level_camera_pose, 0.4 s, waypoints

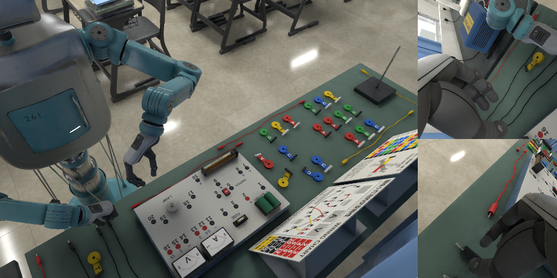R -347 993 455, 0 100 0, 79 0 61, 9, tips 15 29 124, 15 64 125, 6 44 74. L -170 725 464, 23 94 -26, 75 0 66, 26, tips 15 -26 124, 24 -67 125, 6 -67 125. Base. Camera 1026, 1 77 64, 100 -1 0
R413748364500600500579500561009t500500500i500500500m500500500 L458681366523594474575500566026t500500500i500500500m500500500 B500500500

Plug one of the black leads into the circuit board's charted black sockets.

R411752366500600500579500561009i499501500
